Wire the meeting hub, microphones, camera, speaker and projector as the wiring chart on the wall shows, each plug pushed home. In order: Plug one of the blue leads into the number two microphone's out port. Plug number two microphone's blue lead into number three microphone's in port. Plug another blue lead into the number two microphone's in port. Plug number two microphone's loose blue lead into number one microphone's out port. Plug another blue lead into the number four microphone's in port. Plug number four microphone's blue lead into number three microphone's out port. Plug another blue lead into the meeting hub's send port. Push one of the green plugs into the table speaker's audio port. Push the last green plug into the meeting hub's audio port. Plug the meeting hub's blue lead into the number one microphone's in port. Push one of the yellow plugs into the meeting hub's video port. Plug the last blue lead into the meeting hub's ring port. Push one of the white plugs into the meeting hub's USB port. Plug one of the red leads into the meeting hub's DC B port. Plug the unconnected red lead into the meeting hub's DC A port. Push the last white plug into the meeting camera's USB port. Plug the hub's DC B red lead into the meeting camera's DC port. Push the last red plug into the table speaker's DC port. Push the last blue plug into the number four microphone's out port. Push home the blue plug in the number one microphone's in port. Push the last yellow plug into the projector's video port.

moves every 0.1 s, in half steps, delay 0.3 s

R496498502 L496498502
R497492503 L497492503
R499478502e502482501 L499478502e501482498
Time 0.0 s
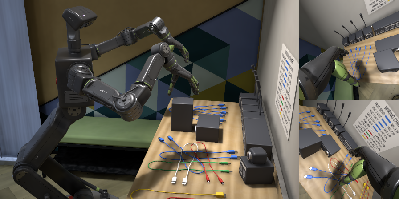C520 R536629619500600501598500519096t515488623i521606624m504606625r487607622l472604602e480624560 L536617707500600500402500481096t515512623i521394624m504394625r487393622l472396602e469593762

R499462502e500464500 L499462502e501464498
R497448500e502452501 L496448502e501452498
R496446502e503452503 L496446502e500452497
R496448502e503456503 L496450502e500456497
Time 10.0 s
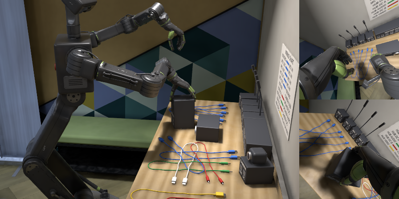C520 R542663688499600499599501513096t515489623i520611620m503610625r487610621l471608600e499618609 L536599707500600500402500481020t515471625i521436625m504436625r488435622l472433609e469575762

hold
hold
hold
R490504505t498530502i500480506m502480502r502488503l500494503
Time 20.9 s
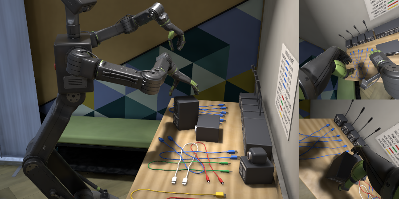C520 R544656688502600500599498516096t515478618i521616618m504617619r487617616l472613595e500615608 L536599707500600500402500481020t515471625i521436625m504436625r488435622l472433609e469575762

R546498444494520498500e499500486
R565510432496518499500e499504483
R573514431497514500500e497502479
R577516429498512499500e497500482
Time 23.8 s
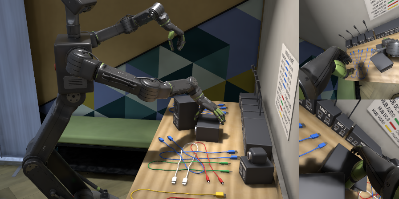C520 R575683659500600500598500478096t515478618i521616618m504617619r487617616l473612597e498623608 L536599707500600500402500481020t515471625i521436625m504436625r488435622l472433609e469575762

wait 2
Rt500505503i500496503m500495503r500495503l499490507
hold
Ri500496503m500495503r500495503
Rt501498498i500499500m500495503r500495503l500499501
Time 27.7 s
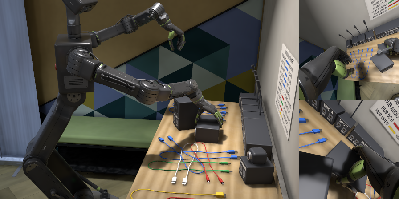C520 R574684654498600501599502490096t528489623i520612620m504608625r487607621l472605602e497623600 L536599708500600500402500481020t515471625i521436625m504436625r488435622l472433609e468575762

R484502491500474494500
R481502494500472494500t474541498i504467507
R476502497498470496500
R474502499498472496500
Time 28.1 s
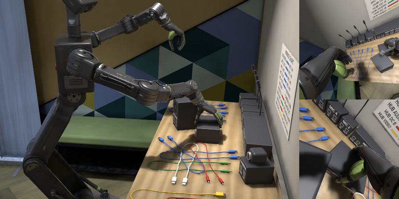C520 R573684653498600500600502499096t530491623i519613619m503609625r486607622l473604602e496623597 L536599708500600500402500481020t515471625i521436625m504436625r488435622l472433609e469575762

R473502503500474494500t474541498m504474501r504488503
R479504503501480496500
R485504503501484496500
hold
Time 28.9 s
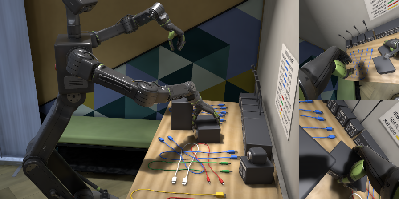C520 R569684654498600500599502515096t524491623i520614619m504610625r487609621l474606601e495622592 L536599707500600500402500481020t515471625i521436625m504436625r488435622l472433609e468575762

hold
Rl499496502
hold
Rt490530501i501475507m502480502r502489503l499497502
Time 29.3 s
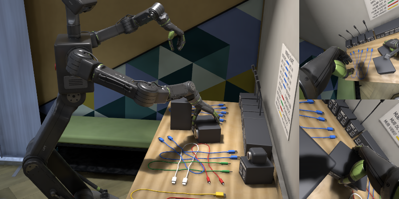C520 R569684654498600500599502516096t521492623i522614619m505611625r489610620l475606600e495622592 L536599708500600500402500481020t515471625i521436625m504436625r488435622l472433609e468575762

R494500495500498497500t495510501i501492503m501493501r500496501l500499501
R495496496500502500500t501499500i500501500m500501500r500501500l500501499
Rt501497500i499503498m499503498r499503498l500503498
R495496496t501495499i499503497m499504497r499503498l500504497
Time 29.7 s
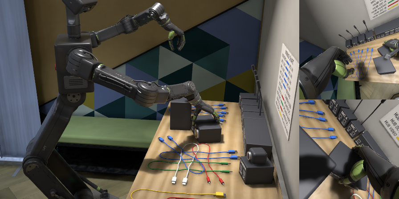C520 R569684654498600500599502517096t519492623i523614619m506611625r490611620l475607600e495622592 L536599708500600500402500481020t515471625i521436625m504436625r488435622l472433609e468575762

Rt497485493i499510491m499509492r499505495l499508494
Rt496486492i498510490m498507492r499507494l499507495
Rt496492495i499505495m499502496r499505496l499502499
R500494500t498500499i499497503m499496502r499499501
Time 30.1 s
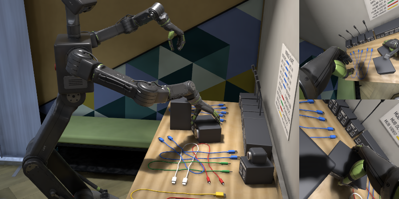C520 R569684654497600500599503516096t520487623i522619616m505616622r489615618l474611597e495622592 L536599707500600500402500481020t515471625i521436625m504436625r488435622l472433609e468575762

R499480502t501502501i500492508
R499464502t500501501i500490509
R497458500t501501501e504492501
R497460500
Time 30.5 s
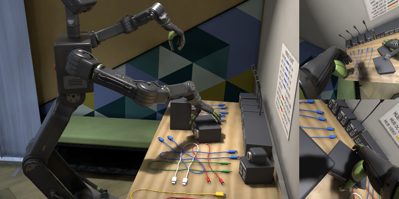C520 R569683654498600500599502516096t516476617i521625611m504619618r488619614l472614595e495622592 L536599707500600500402500481020t515471625i521436625m504436625r488435622l472433609e469575762

R497476500t500501500
Rt498500500
hold
hold
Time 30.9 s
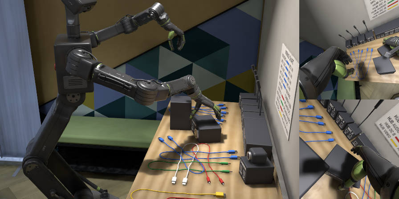C520 R569675654498600500599502516096t517478618i521616619m504617619r488617616l472614595e495620591 L536599707500600500402500481020t515471625i521436625m504436625r488435622l472433609e469575762

R497496500
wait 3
R495482503500502500500
R488464505502506501500
R475444510504514498500
R460432516507520498500
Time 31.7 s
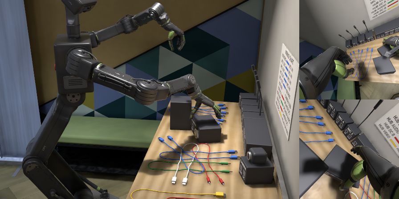C520 R569675654498600500599502516096t515478618i521616619m504617619r488617616l472614595e495620591 L536599707500600500402500481020t515471625i521436625m504436625r488435622l472433609e469575762

R446422522510524498500
R438420526510528498500
R431428530510530498500
R425434535511528496500
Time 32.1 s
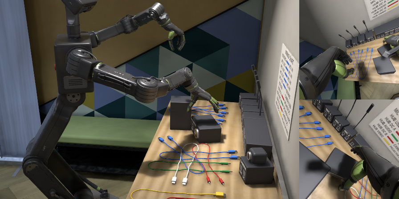C520 R564665656499600503600501507096t515478618i521616619m504617619r488617616l472614595e495616589 L536599707500600500402500481020t515471625i521436625m504436625r488435622l472433609e469575762

R418448537508524497500
R412458540507520495500
R415472540505516497500e512486532
R420482537503512497500e515470532
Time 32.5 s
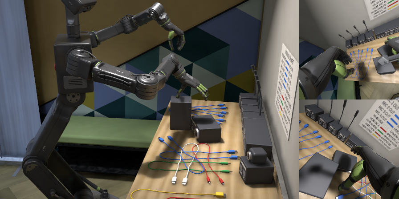C520 R550650662503599511599499486096t515478618i521616619m504617619r488617616l472614595e496613589 L536599707500600500402500481020t515471625i521436625m504436625r488435622l472433609e469575762

R438490529503508497500e513464525
R460496518501504498500e508472518
R479496509e504486511
Re502492504
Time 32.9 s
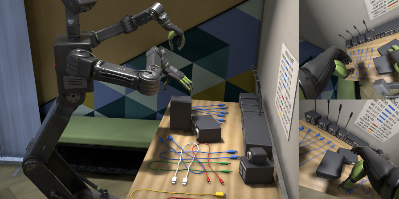C520 R533643670508599514596496474096t515478618i521616619m504617619r488617616l472614595e499609594 L536599707500600500402500481020t515471625i521436625m504436625r488435622l472433609e469575762

hold
hold
hold
R497498500
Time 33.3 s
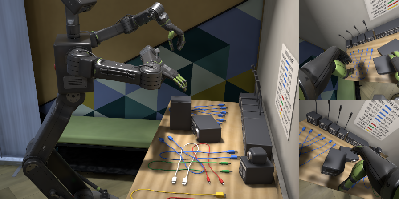C520 R528643673509599514596495472096t515478618i521616619m504617619r488617616l472614595e500605596 L536599707500600500402500481020t515471625i521436625m504436625r488435622l472433609e469575762

hold
hold
B499497502
B496487508
B492473517
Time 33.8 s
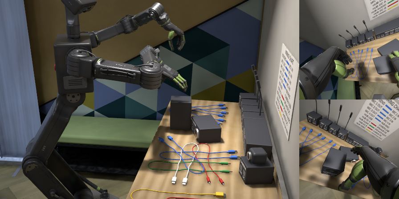C520 R528643673509599514596495472096t515478618i521616619m504617619r488617616l472614595e500605596 L536599707500600500402500481020t515471625i521436625m504436625r488435622l472433609e469575762

B489459525
B487450531
B486445534
B486446533
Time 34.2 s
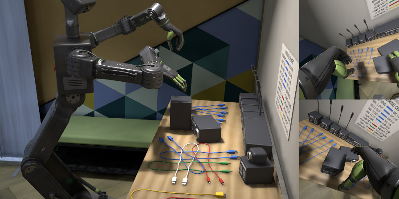C520 R527643671509599514597495475096t515478618i521616619m504617619r488617616l472614595e501605593 L534599706500600499403500477020t515471625i521436625m504436625r488435622l472433609e466575757

B486451531
B489459526
B492472518
B496485510
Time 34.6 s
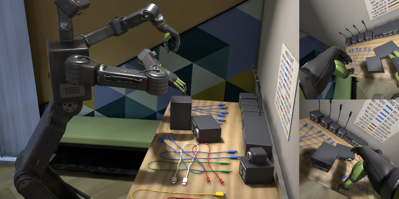C520 R525643656507599516599495485096t515478618i521616619m504617619r488617616l472614595e507605579 L528599692500600501405500468020t515471625i521436625m504436625r488435622l472433609e456575740

hold
B500500500
B500499500
B499497502
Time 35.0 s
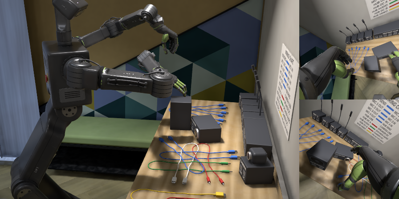C520 R525643652506599516599495490096t515478618i521616619m504617619r488617616l472614595e510605573 L526599687500600500407500463020t515471625i521436625m504436625r488435622l472433609e450576730

B499496502
B498495503
B498494503
B498494504
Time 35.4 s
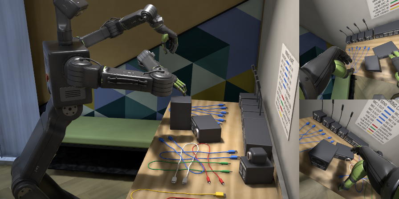C520 R525643653506599515599495490096t515478618i521616619m504617619r488617616l472614595e511605572 L526599688500600500407500463020t515471625i521436625m504436625r488435622l472433609e450575729

B498493504
B498493505
B498492505
B498491506
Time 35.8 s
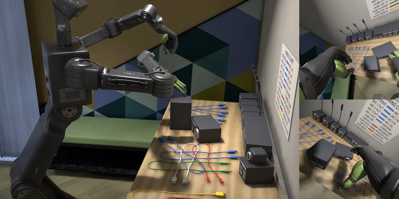C520 R524643651506599516599495491096t515478618i521616619m504617619r488617616l472614595e511605571 L525599686500600500407500462020t515471625i521436625m504436625r488435622l472433609e449575727

B497491506
B497491506
B497490506
B497489507
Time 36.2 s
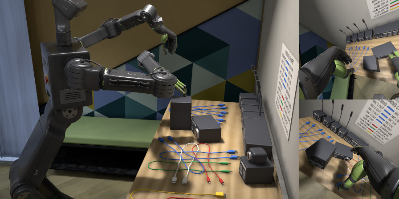C520 R524643649506599516600495492096t515478618i521616619m504617619r488617616l472614595e513605569 L524599685500600500408500461020t515471625i521436625m504436625r488435622l472433609e448575724

B497490506
B497490506
B497490506
B497489507
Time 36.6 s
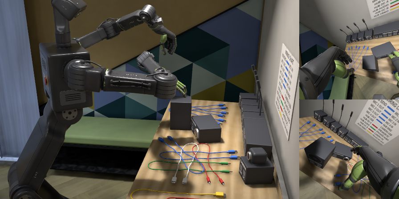C520 R524643647506599516600495494096t515478618i521616619m504617619r488617616l472614595e514605566 L524599683500600500409500459020t515471625i521436625m504436625r488435622l472433609e446575720

B497490507
B497490507
B497490506
B497490506
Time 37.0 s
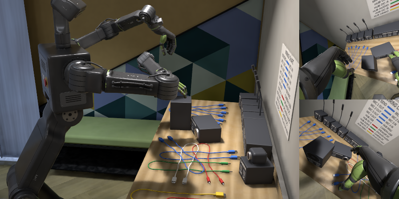C520 R524643645505599516600495496096t515478618i521616619m504617619r488617616l472614595e515605564 L523599680500600500410500457020t515471625i521436625m504436625r488435622l472433609e445575717

B498491505
B498492505
B498492505
B498493505
